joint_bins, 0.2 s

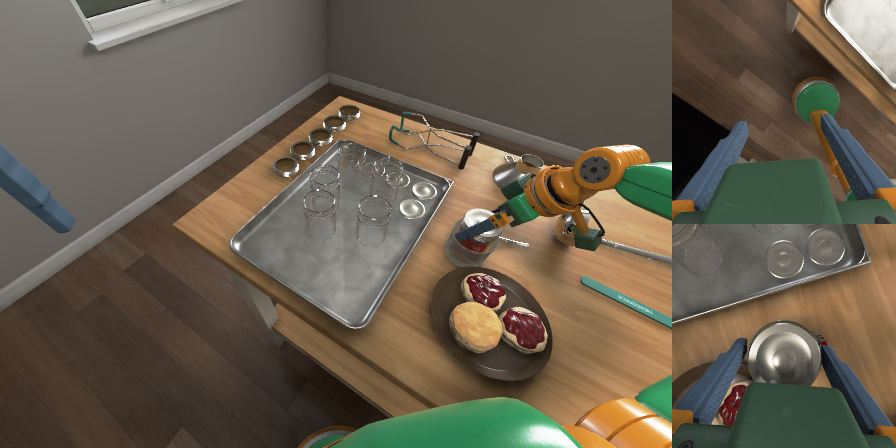R joints -44 103 28 91 108 -50 -18, 410 -351 1013, 37 16 -91, 38 -93 -1, 80. L joints 154 39 -135 75 -48 106 -158, 346 251 1241, 0 0 -100, 0 -100 0, 80. Torso joints 887. Camera 127 -16 1450, 61 -12 -78, -19 -98 0

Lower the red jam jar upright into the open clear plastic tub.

129 127 128 128 127 127 128 255 128 128 128 128 128 128 128 255 128
